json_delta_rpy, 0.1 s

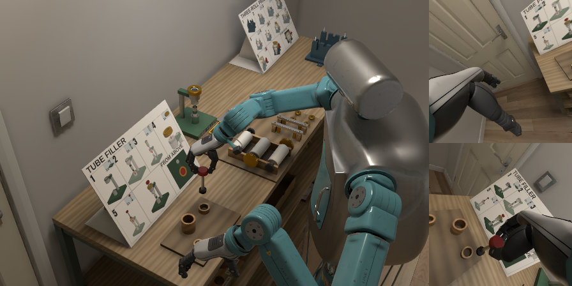R 493 -88 180, 0 1 -100, 100 3 0, 29, tips 16 25 124, 21 69 125, 4 68 125. L 431 369 284, 0 0 -100, -100 0 0, 96, tips 15 12 123, 21 -106 124, 4 -106 125. Base. Camera 379 1059 1248, 5 -77 -64, -100 -8 1

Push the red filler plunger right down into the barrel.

{"right": {"position": {"x": 4.9, "y": -19.6, "z": 12.4}, "grip": 0.15}}
